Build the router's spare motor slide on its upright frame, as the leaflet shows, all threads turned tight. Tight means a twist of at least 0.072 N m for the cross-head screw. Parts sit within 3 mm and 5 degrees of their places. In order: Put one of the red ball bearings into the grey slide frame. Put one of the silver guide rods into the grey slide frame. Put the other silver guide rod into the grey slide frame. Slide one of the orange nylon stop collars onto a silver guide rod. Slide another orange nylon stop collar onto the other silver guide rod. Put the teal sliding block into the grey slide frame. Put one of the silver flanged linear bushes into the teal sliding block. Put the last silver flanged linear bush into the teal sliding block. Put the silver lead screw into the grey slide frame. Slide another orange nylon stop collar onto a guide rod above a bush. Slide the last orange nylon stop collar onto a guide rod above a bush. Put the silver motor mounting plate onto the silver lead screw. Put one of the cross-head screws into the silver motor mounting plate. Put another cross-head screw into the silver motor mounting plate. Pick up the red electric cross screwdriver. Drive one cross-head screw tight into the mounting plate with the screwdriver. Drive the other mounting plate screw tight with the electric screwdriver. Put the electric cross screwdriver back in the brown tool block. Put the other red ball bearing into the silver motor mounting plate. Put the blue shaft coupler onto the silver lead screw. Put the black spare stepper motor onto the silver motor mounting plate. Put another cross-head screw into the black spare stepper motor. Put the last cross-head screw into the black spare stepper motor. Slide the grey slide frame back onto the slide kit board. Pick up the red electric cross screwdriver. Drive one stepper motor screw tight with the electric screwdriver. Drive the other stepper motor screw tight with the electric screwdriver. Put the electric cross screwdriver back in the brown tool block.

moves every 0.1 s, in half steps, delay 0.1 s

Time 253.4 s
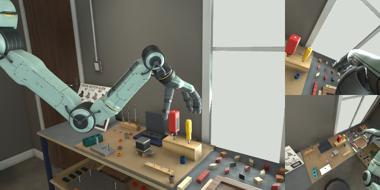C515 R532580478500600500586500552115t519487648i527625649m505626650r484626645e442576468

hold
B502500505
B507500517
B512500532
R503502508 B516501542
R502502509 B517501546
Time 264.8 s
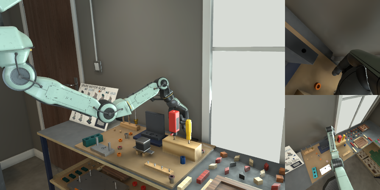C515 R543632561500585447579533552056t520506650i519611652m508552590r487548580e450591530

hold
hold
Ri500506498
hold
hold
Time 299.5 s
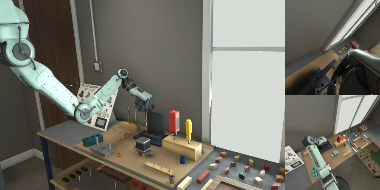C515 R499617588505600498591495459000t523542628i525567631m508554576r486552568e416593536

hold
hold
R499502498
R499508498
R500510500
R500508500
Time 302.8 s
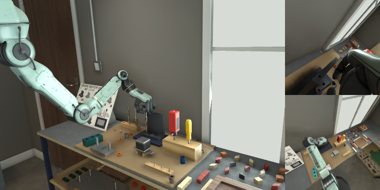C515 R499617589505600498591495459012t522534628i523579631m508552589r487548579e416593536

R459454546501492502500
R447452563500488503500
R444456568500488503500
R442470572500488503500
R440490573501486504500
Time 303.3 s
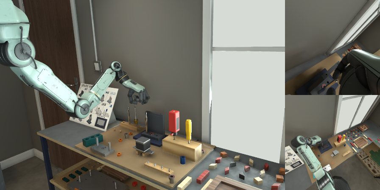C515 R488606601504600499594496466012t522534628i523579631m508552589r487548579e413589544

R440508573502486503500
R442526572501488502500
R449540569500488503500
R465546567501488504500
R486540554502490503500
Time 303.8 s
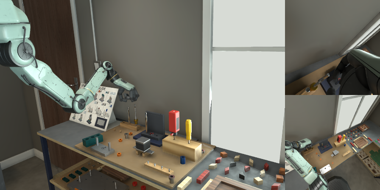C515 R470611623501600499598498479013t522534628i523579631m508552589r487548579e406585553

R504530532
R511518514503496500500
hold
R502502499
hold
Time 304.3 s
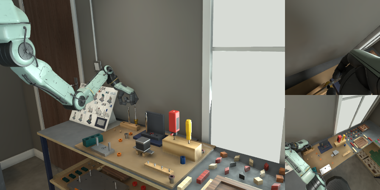C515 R471617630500600500599500483013t522534628i523579631m508552589r487548579e406583555

hold
R500512500
R500524500
R499526498
R500522500
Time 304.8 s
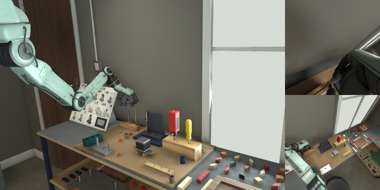C515 R471620630500600500599500483013t522534628i523579631m508552589r487548579e406584554

R500520500
R500516500
R499510498
hold
hold
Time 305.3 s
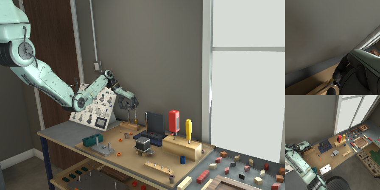C515 R470625629500600500599500483013t522534628i523579631m508552589r487548579e405585553

hold
Rt500501500i500498500
Rt500505500i500495500
hold
Ri501495500
Ri501495500
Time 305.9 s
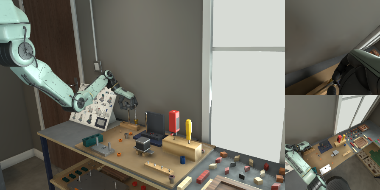C515 R470625630500600500599500483005t522538628i524574631m508552589r487548579e405585553

Rt500501500i501495500
Rt500501500i500495500
Rt500502500i500495500
Rt500504500i500495500
Rt500501499i500498499
Rt501504498i501496497m500500497r500500497
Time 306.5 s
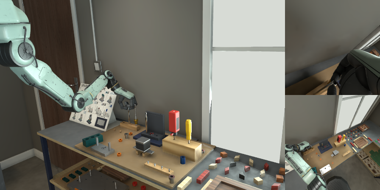C515 R470625630500600500599500483001t522540629i524567631m508552589r487548579e405585553

Rt501508496i502493495m500500496r500500496
Rm500500496
Rt501509496i501492496m500500496r500500497
Rm500500496r500500497
Rm500500496r500500497
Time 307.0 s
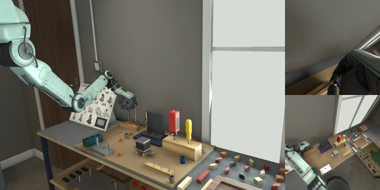C515 R470625629500600500599500483000t522541628i525567630m508552584r487548574e405585553

Rm500500496r500501497
R500498500
R500494500m500500497r500501497
R500488500
R500478500m500501498r500501497
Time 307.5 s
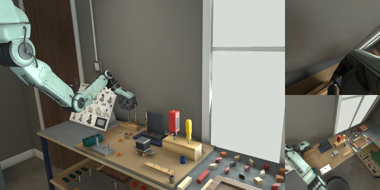C515 R470625630501600500599500483000t522541628i525567630m508552579r487550570e405585553

R500470500
R500464500
R496462495m500501499r500501499
R478464474500502500500
R463466448500506500500
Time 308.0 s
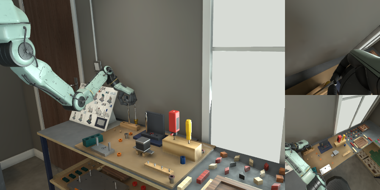C515 R470615629501600500599499483000t522542628i525567630m508554576r487551567e405585553

R472474421499510498500
R493482405499510498500
R519494400497510500500
R539500403497510500500
R550502407497510500500
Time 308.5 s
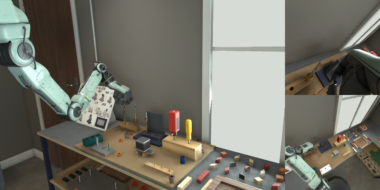C515 R466610608502600501597498476000t522542628i525567630m508554576r487551567e402594542

R554502409498510497500
R565502420498510497500
R579500435498510497500
R592500453498510497500
R599502465498510497500
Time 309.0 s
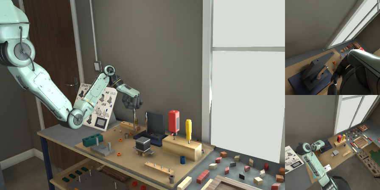C515 R484611585504600500594496467000t522542628i525567630m508554576r487551567e408599532

R601500471498510497500
R595500473500508497500
R576506478500506497500
R552514486499506496500
R524514495
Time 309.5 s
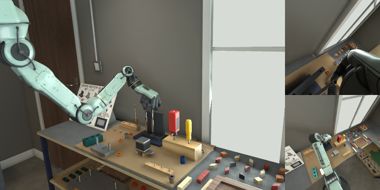C515 R511613577505600498591494459000t522542628i525567630m508554576r487551567e422592532

R506508501
hold
hold
hold
hold
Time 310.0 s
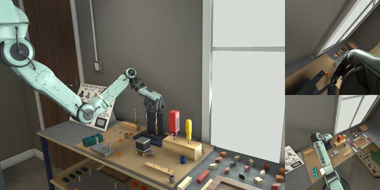C515 R513614576506600497591493458000t522542628i525567630m508554576r487551567e422592532

R498504501
R498508501
R498510501
R498508501
R500506500
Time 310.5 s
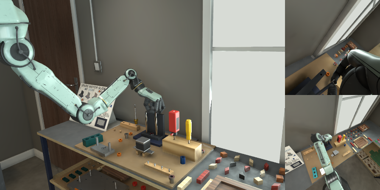C515 R512616577507600497591493458000t522542628i525567630m508554576r487551567e422593531

R500504500
R500504500
R500504500
hold
hold
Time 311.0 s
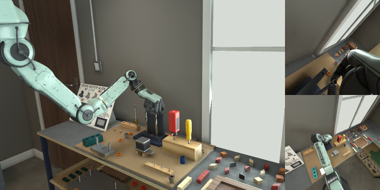C515 R512618577507600497591493458000t522542628i525567630m508554576r487551567e421593531

hold
R500502500
R500506500
R499508498
R499510498
R499510498
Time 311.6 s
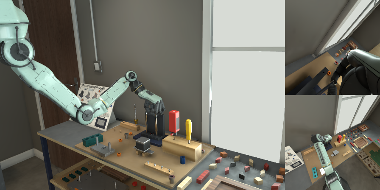C515 R512619577507600497591493458000t522542628i525567630m508554576r487551567e421593531

R500508500
hold
hold
hold
Rt501504499i501495498
R497500500t500501500i500499500
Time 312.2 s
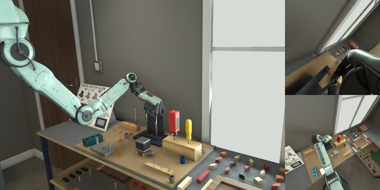C515 R513621577507600497591493458000t522542628i525567631m508554576r487551567e421594530

Rt500499500i500501500
R500500500
Rt500499499i500501499
Rt500499499
Rt500495501i499505499m500500501r500500501
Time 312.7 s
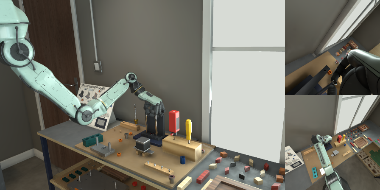C515 R512621577507600497591493458003t522540628i524569631m508554576r487551567e421594530

Rt500494501i499508500m500499506r500498506
Rt500496500i499506500m500498509r500497508
Rt501500500m500498509r500497508
Rt500502500m500500507r500499506
Rr500500504
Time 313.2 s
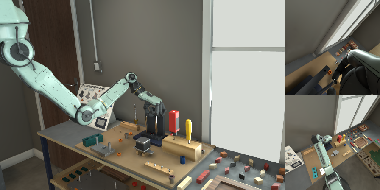C515 R512621577507600498591493458010t522535628i523576630m508552585r487548575e421594530

hold
Rm500500501r500500501
Rr500500501
R500496500
R500492500
R499482498500498500500
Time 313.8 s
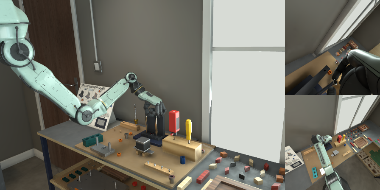C515 R512620577507600498591493458009t522536628i523576630m508552589r487548580e421594531

R494468495500496500500
R484458489500488497500
R473456481498476494500
R463456475496468491500
R461456472496466491500
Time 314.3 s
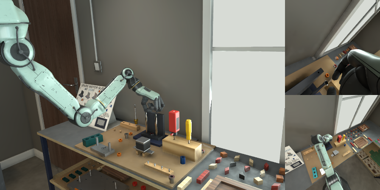C515 R509612574509600498594491468009t522536628i523576630m508552589r487548580e418596528

R461456472498466491500
R462456473498468491500
R462456473498468491500
R461456472500466493500
R463458471500468493500
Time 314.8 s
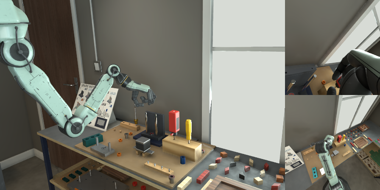C515 R498598566520598501598480503009t522536628i523576630m508552589r487548580e408605516

R465460474501470492500
R473466481501474494500
R482478486500484497500
R491490492500492500500
R498496497
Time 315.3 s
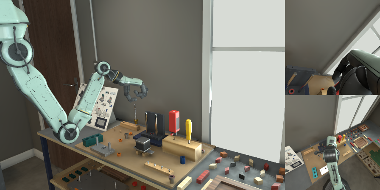C515 R491589561525596506593474524009t522536628i523576630m508552589r487548580e406607511

R500500500
hold
hold
B499500498
B497500493
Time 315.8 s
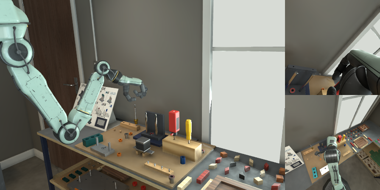C515 R490589560525597507593474525009t522536628i523576630m508552589r487548580e406607511

B494500486
R499498498 B490500478
B486500471
R499498496502500499500 B483501464
B481501458
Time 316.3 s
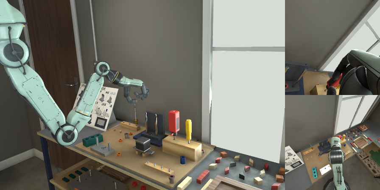C515 R492589550525597505595474520009t522536628i523576630m508552589r487548580e405607505

B478501454
R500500500 B476501449
B474501444
B472502440
B470502436
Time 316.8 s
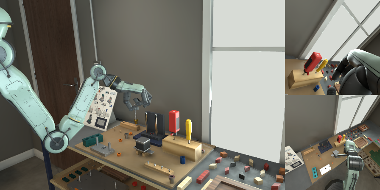C515 R493589513526597500597474499009t522536628i523576630m508552589r487548580e398607485

R499498498 B469502436
B469502435
R500500500 B469502434
B469502434
B469502435
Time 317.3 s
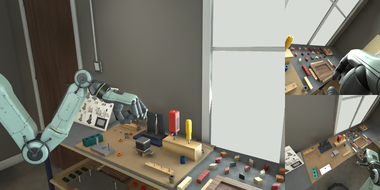C515 R485588468525597494593474475009t522536628i523576630m508552589r487548580e385607465

B470502437
B471502440
B472502443
B474502448
R500500503 B477501452
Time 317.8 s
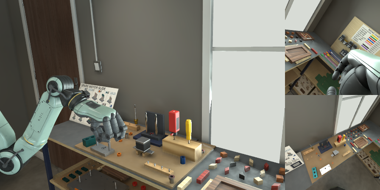C515 R466588429523597488585474454009t522536628i523576630m508552589r487548580e369607451

B480501458
B482501463
B485501469
R501500502 B489501476
B492501483
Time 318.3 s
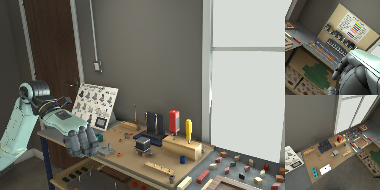C515 R450588409521597485577474442009t522536628i523576630m508552589r487548580e359607445

R504502502 B495501490
B499501495
B507501495
B516500490
R504502499 B526500481
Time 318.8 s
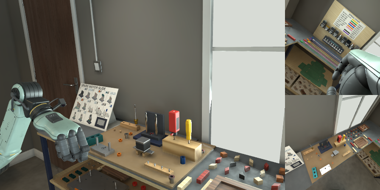C515 R449588405521596484575473440009t522536628i523576630m508552589r487548580e361607443

B535500475
R505502496 B543499470
R502502496 B549499465
B553498463
B557498461
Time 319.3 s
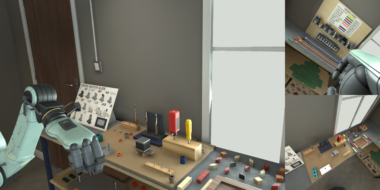C515 R463588388519596482570474433009t522536628i523576630m508552589r487548580e377607434

B559498461
B559498461
B556498462
B553498465
B548498468
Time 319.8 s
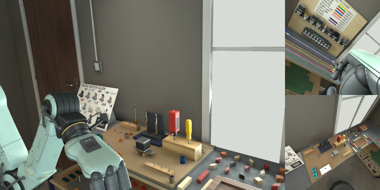C515 R484589353516597479559474423009t522536628i523576630m508552589r487548580e408607411

B542498473
B534499479
B525499486
R498496504 B515499491
R496496505
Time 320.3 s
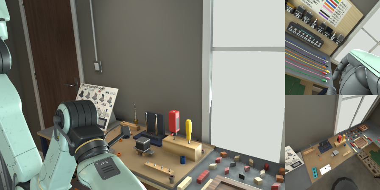C515 R492589334514597478552474419009t522536628i523576630m508552589r487548580e419607400

B501499504
B501499510
B503499515
B504499521
B505499526
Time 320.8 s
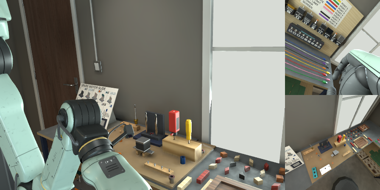C515 R495588335515596478553474420009t522536628i523576630m508552589r487548580e421607399

R501500502 B506499531
B507499536
B508499541
B509500545
R501500502500498500500 B510500549
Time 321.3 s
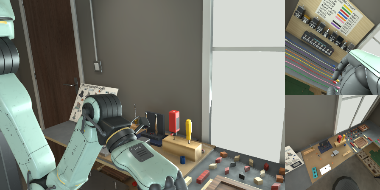C515 R511588352518597481564474428009t522536628i523576630m508552589r487548580e430607406

B510500553
B511500557
B512500560
B513500564
B513500567
